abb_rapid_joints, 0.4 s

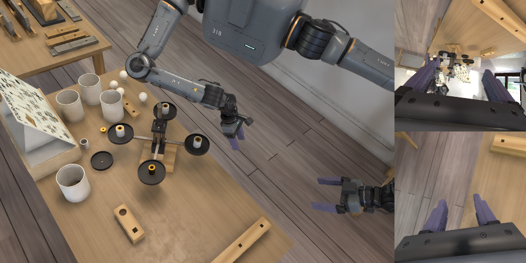R joints 51 6 -97 109 -55 -39 -105, 194 167 231, -5 49 -87, 100 9 0, 53. L joints 102 93 -125 84 -71 53 -6, 312 499 350, 7 -78 -62, 100 9 0, 94. Torso joints 561. Base. Camera 940 294 1145, -58 -25 -77, -53 84 12
T_ROB_R: MoveAbsJ [50.7,6.3,-96.8,108.8,-55.0,-39.4,-104.5], vmax, fine, tool0;
T_ROB_R: g_MoveTo 53.2;
T_ROB_L: MoveAbsJ [102.0,92.9,-125.3,83.6,-71.2,53.5,-5.9], vmax, fine, tool0;
T_ROB_L: g_MoveTo 93.8;
Set_torso [561.2];
Set_base [0.0,0.0,0.0];

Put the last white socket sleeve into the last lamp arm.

T_ROB_L: MoveAbsJ [101.9,92.8,-125.3,83.5,-71.4,53.5,-6.0], vmax, fine, tool0;
T_ROB_L: g_MoveTo 94.0;
Set_base [0.0,0.0,1.3];
